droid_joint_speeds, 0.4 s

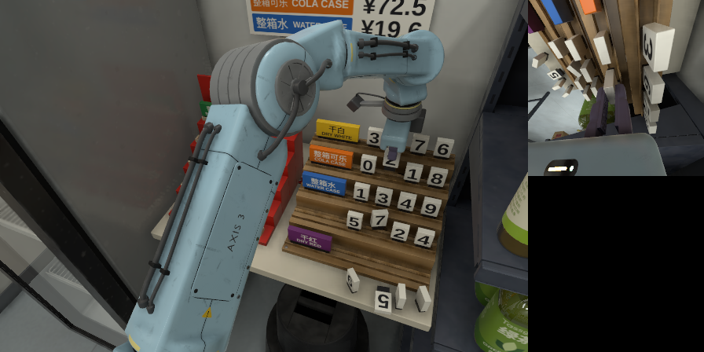R joints 0 49 -28 68 -1 81 40, 673 -148 199, 0 -1 -100, 100 0 0, 11. Torso joints 575. Base. Camera 78 -176 678, 63 36 -69, 41 -91 -11

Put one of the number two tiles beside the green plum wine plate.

[-0.22, -0.14, -0.04, -0.06, -0.12, 0.22, 0.14, 0.90, 0.000, 0.000, 0.000, 0.000]
